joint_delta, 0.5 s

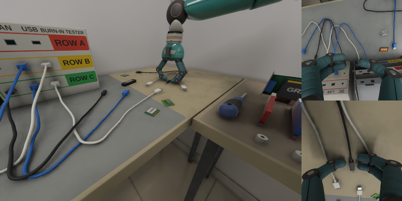R joints 67 90 -48 106 94 -80 -162, 461 -379 3, -3 6 -100, -96 -28 1, 23, tips 0 -21 130, 12 20 131, -12 19 131. L joints 101 58 -42 122 98 -111 -12, 419 127 179, 9 -2 -100, 15 99 -1, 27, tips 0 23 130, 12 -21 131, -12 -21 130. Torso joints 390. Base. Head -37 29. Camera 169 -55 142, 70 -53 -48, -60 -80 0

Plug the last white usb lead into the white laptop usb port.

R503503503501504495500504t500498499i500502500m500502500 L500500500500500500500501t500500499i500500500m500499500 B500500500
